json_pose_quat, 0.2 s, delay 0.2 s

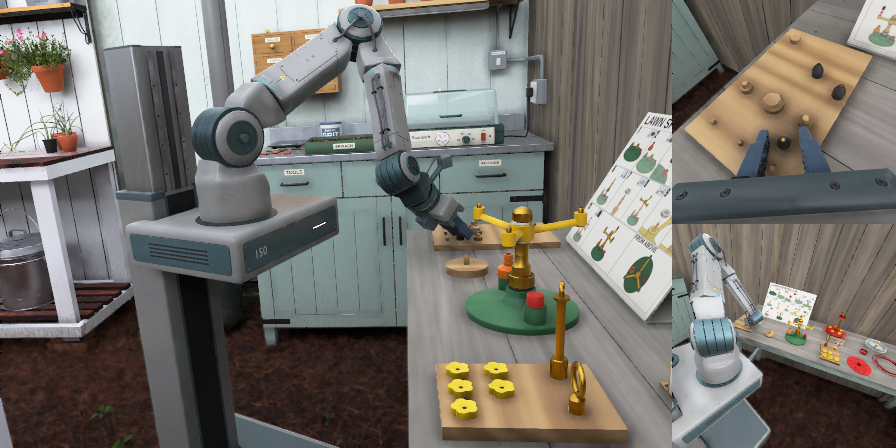R 426 299 34, 33 66 -68, 89 -46 0, 33. Base. Camera 810 -814 365, -52 82 -25, 85 52 -7
{"arm": {"position": [0.426, 0.299, 0.034], "rotation": [0.211, -0.782, -0.477, -0.342], "gripper": 0.033}, "base": [0.000, 0.000, 0.000]}

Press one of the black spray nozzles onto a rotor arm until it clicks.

{"arm": {"position": [0.426, 0.299, 0.033], "gripper": 0.000}}
